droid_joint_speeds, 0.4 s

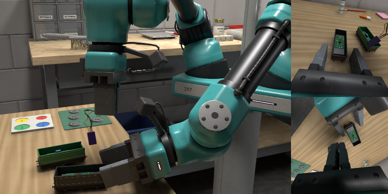R joints -21 63 60 -22 56 -83, 807 -8 130, 16 7 -98, 90 41 18, 5. L joints 0 68 64 97 36 43, 848 28 37, 65 -71 -26, -74 -68 0, 52. Camera 1228 369 329, -79 -54 -30, -56 83 0

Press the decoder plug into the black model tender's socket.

[0.00, 0.00, 0.00, 0.00, 0.00, 0.00, 1.00, 0.00, 0.01, -0.01, 0.00, 0.00, 0.00, 0.69]
